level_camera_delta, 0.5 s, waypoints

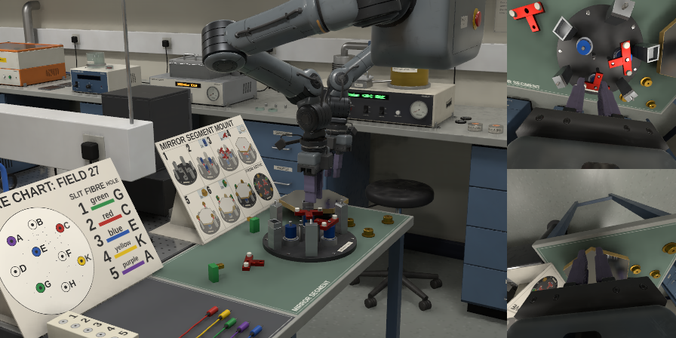R 233 601 2039, -9 98 -15, 85 0 -53, 18. L 144 551 1667, 0 100 1, 49 -1 87, 27. Base. Camera 695, -1 27 96, 100 2 0

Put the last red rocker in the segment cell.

R500500500 L367502406499461500511 B500500500
